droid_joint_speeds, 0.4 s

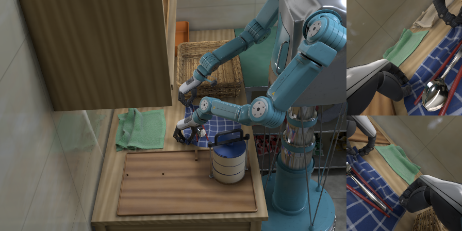R joints 23 18 -45 81 5 -54 38, 480 -124 39, 0 0 -100, 99 14 0, 0, tips 14 49 120, 19 55 125, 4 55 124. L joints 37 17 -70 69 7 -48 60, 490 86 13, 0 0 -100, -99 14 0, 11, tips 16 -39 121, 21 -62 124, 4 -68 124. Torso joints 454. Base. Camera 434 1413 1221, 6 -78 -63, -100 -2 -7

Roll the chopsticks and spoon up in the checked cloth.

[0.00, 0.00, 0.00, 0.00, 0.00, 0.00, 0.00, 1.00, 0.000, 0.000, 0.000, 0.000, 0.000, 0.000, 0.000, 0.000, 0.000, -0.01, 0.00, 0.00, 0.01, -0.01, -0.01, 0.00, 1.00, 0.000, 0.005, 0.005, 0.000, 0.001, 0.003, 0.000, 0.008, 0.001, 0.000, 0.000, 0.000, 0.000]
